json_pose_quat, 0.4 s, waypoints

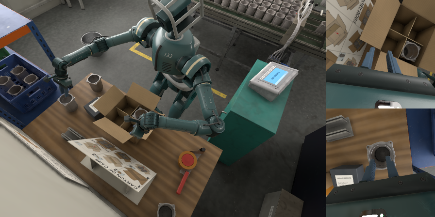R 661 -302 155, 33 9 -94, 29 -96 1, 28. L 489 225 246, 23 -43 -87, -88 -48 1, 32. Base. Camera 654 595 1099, -37 -37 -85, -76 65 4
{"right": {"position": [0.661, -0.302, 0.155], "rotation": [0.021, -0.974, -0.143, -0.172], "gripper": 0.028}, "left": {"position": [0.489, 0.225, 0.246], "rotation": [0.132, 0.833, -0.493, 0.214], "gripper": 0.032}, "base": [0.000, 0.000, 0.000]}

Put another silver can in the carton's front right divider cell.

{"right": {"rotation": [0.021, -0.974, -0.143, -0.173]}, "left": {"position": [0.519, 0.382, 0.253], "rotation": [0.167, 0.791, -0.533, 0.251]}}
